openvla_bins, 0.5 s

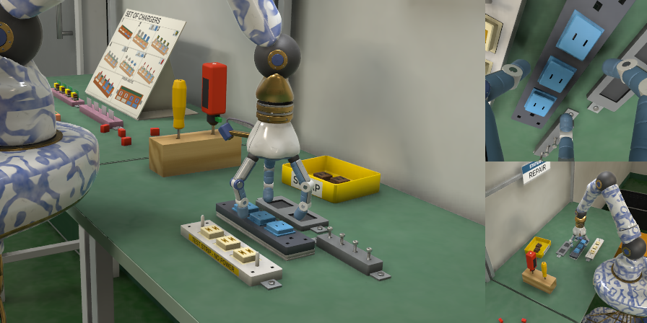R 47 74 1223, -3 96 29, 86 -12 50, 89, tips 0 -52 147, 46 26 147, -45 27 147. Base. Camera 467, 3 -96 -28

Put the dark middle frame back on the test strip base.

127 145 133 128 128 128 160 128 128 128 128 128 128 128 128 128 128 128 128
